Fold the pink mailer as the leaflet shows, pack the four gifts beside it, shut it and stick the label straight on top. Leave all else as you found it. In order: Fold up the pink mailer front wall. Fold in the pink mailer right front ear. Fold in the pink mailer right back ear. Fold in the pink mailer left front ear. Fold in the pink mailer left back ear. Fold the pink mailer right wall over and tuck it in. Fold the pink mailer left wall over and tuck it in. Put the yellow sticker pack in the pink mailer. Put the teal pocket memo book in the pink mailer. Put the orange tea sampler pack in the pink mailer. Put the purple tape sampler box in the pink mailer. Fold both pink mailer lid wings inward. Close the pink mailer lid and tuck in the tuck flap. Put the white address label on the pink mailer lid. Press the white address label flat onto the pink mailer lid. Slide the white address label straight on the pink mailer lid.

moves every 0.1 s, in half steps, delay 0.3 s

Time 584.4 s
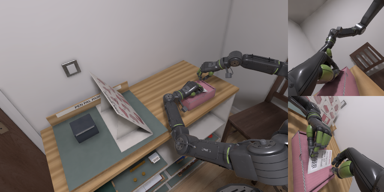C541 R568665469482593531406474524004t515538624i523557626m506557626r490540566l479539560e671636423 L565672450573556539449583476000t516455622i517446624m507455563r490457556l478458551e527667355

R480526491e481506495
R495528495
R504524499
R504516499
R504510499
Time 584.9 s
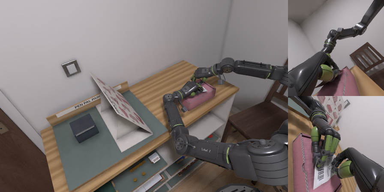C541 R560673466482593531406474523004t515538624i523557626m506557626r490540566l479539560e663639422 L565672450573556539449583476000t516455622i517446624m507455563r490457556l478458551e527667355

Rt501497501
Ri501500499
Rt501496501
Lt503481491i506528484
Rt501495501 L502496500t501493498i502510496
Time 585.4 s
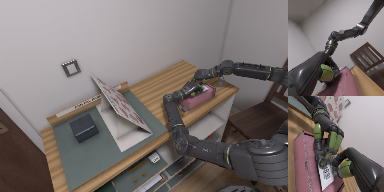C541 R560675466481593532406474523002t514540624i523556626m506557626r490540566l479539560e663640422 L565672450573556539449583476000t516455622i517446624m507455563r490457556l478458551e527667355

R504508497 L502494500t500501500i500499500
Rt502494502 L502492498t500503500i500497500
Ri499500501 L502492498t500505500i499495500
L502494500t500511501i499493500m500502503r500502503l501502502
Rt503493502 L502494500t499513501m500501504r500501503l500501503
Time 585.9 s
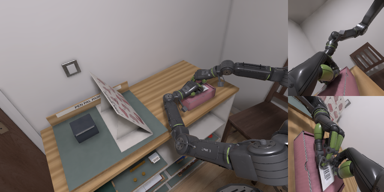C541 R560675466481593532406474523002t514539623i524556625m506557626r490540566l479539560e663640422 L565671450573556539449583476000t516456623i517445625m507455563r490457556l478458551e527667355

Lt499512501m500501508r500502507l501502506
Rt503492502 Lt499509501i500499501r500500504
Lm500500503r500500503l500500503
Lt499504501m500500502r500500502l500500502
Rt503491503 Lm500500502r500500502
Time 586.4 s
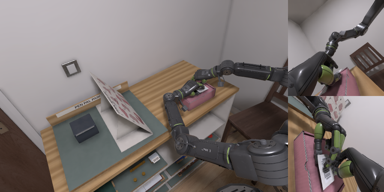C541 R560675466481593532406473523002t514539624i523556626m506557626r490540566l479539560e663640422 L565670450573556539449583477008t515470624i516437625m507457569r490459561l478460556e527667355

Lt500501500r500500502
Lt500499500m500500502r500500502l501500501
Rt504490502 Lt500497500
Lt500495500r500501501
hold
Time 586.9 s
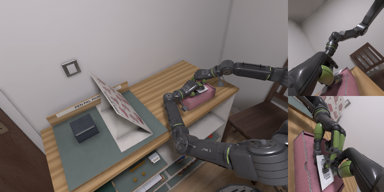C541 R559675466481593532406473523002t514539624i523556626m506557626r490540566l479539560e663640422 L565670450573556539449583476012t514474625i516437626m507457573r490459565l478461559e527667355

Rt504490502 L502496498
L499496492
L496498486
Rt504489502 L495498485
L495498485
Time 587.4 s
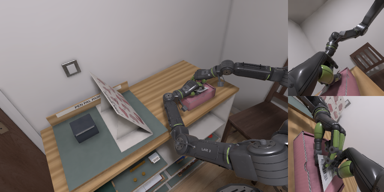C541 R559675466481593532406473523003t515538624i523556626m506557626r490540566l479539560e663640422 L565670449573556539449583476007t515469625i516437626m507457574r490460566l479461559e527667355

L497496484
L495494483
Rt505489503 L488492478e481498483
R506506497 L477484473
R501496494 L461468472
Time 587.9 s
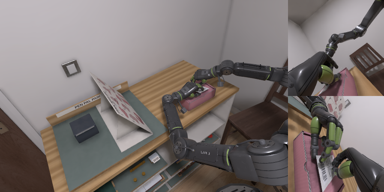C541 R559675466481593532406473523004t515538624i523556626m506557626r490540566l479539560e663640422 L563670446573556539449583476007t515469625i516437626m507457574r490460566l479461559e525668351

R498488488 L445452474
R507492466 L435438484
R518496448t501498500 L430430491
R518504463t498505499 L430428493
R508512487t497508498 L437434496
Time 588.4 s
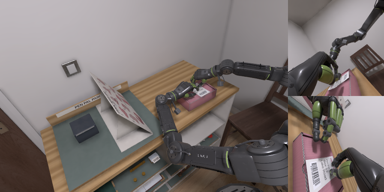C541 R559673464482593531406474523013t518529626i523556626m506557626r490540566l479539560e663640422 L552662439573556539449583476007t515469625i516437626m507457574r490460566l479461559e518666345

R502514498t497508498 L459458498
R500514500t498507499 L488486500
Rt500505499
R502506502
R507492503
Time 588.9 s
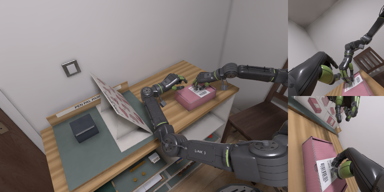C541 R561675458481593531406474523006t514536624i523556626m506557626r490540566l479539560e667642422 L537648438573556539449583477007t515469625i516437626m507457574r490460566l479461559e512655348

R512478500
R519478477t501498501
R523492454
R516508463
R506518487t500499500
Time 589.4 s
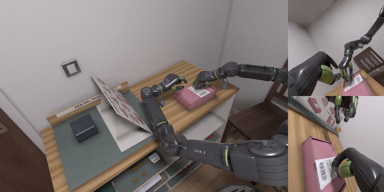C541 R563673458482593531406474523002t515540624i523556626m506557626r490540566l479539560e668641422 L537648439573556539449583476007t515469625i516437626m507457574r490460566l479461559e512655349

R502518498
R500512500
R502510500
R504506501
R507494503t502497501 L502498500
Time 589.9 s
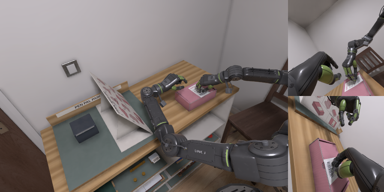C541 R565675452481593531406473523003t514539624i523556626m506557626r490540566l479539560e672644422 L537648438573556539449583476007t515469625i516437626m507457574r490460566l479461559e512655348

R506482511
R486482537e476480504
R461488561e446472503
R449492573t499500500
R453494570
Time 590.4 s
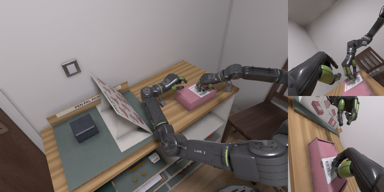C541 R565673454482593531406474523004t515537625i523556626m506557626r490540566l479539560e672643422 L537648439573556539449583476007t515469625i516437626m507457574r490460566l479461559e512655349

R472504541
R494514511t500501500
R504514501
R504510499
hold
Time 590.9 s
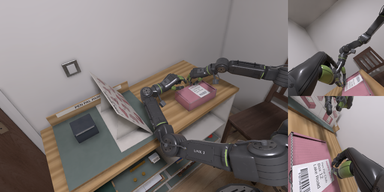C541 R554674469482594531406475523005t515537625i523556626m506557626r490540566l479539560e656638421 L536648439573556539449583476007t515469625i516437626m507457574r490460566l479461559e512655348

R502506500
R504486501t501498500
R509468503
R508468501
hold
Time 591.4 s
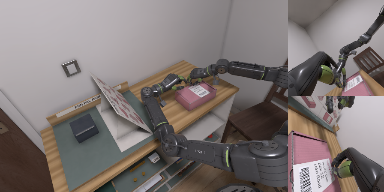C541 R554675469482593531406474523003t514538624i523556626m506557626r490540566l479539560e656639421 L537648438573556539449583476007t515469625i516437626m507457574r490460566l479461559e512655349

hold
Rt500501500
R507496495t500495500i500506500m500506500 Lt500506500i499494500
R535488480t500483500i500517500m500518500 L505494493t500517500i499483500
R565476463t500477500i500522500m500521500 L506488487i499483500e492498487
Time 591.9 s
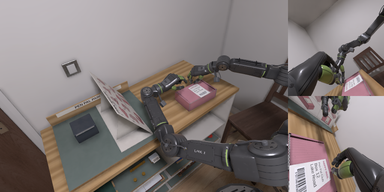C541 R555670470482593531406474523005t515537624i523556626m506557626r490540566l479539560e657637421 L537648438573556539449583476007t515469625i516437626m507457574r490460566l479461559e512655348

R579470453i500518500m500517500 L507486483e490498485
R581470452498502500500 L507488483
R580470459 L506488485
R580468467 L504488485
R580462481e576482494 L504490485
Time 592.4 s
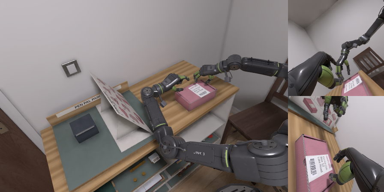C541 R566666463482593532406474523045t515517624i523577626m506577626r490540566l479539560e671637423 L537646436573557539448582476031t514485625i515420626m507457574r490460566l479461559e511655346

R582458493e574472492 L506490485
R584454503 L508488485
R580458505498500500500 L506490485
R549472504 L502492489
R516490501
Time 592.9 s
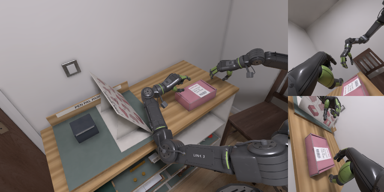C541 R590656457482593532406474524052t515513624i523580626m506580626r490540566l479539560e692633422 L538644432573556539449583476033t514486625i515419626m507457574r490460566l479461559e509656342

hold
R500498498
R497498496t500507500i500494500m500493500
R483506493t500513500i500488500m500487500
R466516487t500513500i500488500m500487500 L504496497
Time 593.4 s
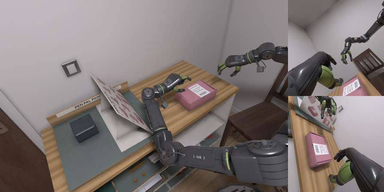C541 R598651458482593531406474524052t515513624i523580626m506580626r490540566l479539560e701631420 L538643431573556539449583476033t514486625i515419626m507457574r490460566l479461559e508656340

R455522485t500511500i500487500m500487500
R453522485t500510500i500486499m500487499
R455522485502502500500t500510500i500493499m500494499
R457520485t500504500i500496500m500497500
R457518485t501508497i499495498m500495498r500500499l500500499
